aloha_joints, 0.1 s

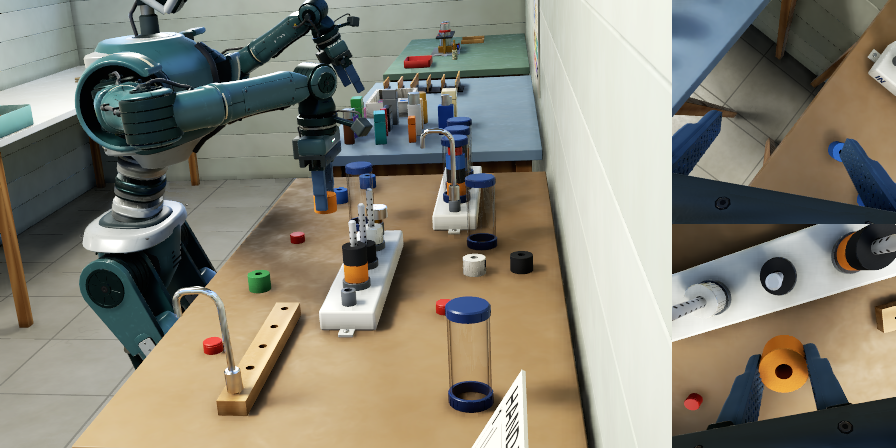R joints 98 61 -94 112 -85 91 54, 422 -269 155, 1 1 -100, -6 -100 -1, 37. L joints 141 106 -113 121 -104 101 39, 345 504 234, 37 18 -91, 44 -90 0, 110. Torso joints 416. Base. Camera 753 -1750 588, -20 93 -30, 98 18 -8
[2.462, 1.844, -1.970, 2.116, -1.818, 1.763, 0.680, 1.00, 1.713, 1.067, -1.640, 1.956, -1.486, 1.587, 0.945, 0.33, 0.416, 0.000, 0.000, 0.000]

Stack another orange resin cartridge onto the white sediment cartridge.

[2.462, 1.844, -1.970, 2.116, -1.817, 1.763, 0.679, 1.00, 1.730, 0.908, -1.609, 1.843, -1.461, 1.615, 0.949, 0.28, 0.416, 0.000, 0.000, 0.000]
